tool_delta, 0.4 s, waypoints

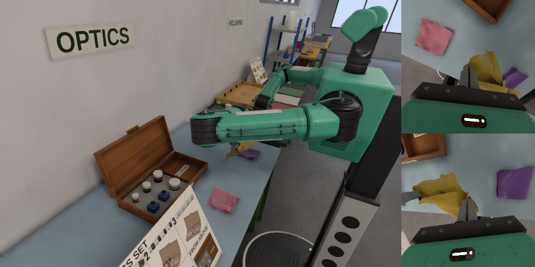R 298 637 1136, -24 96 -16, 37 24 90, 2. L 199 645 999, 1 100 1, 12 -1 99, 2. Base. Camera 829, 3 48 88, 100 -6 0

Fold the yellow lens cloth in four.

R540490473488495515499 L528490460501500476499 B500500500
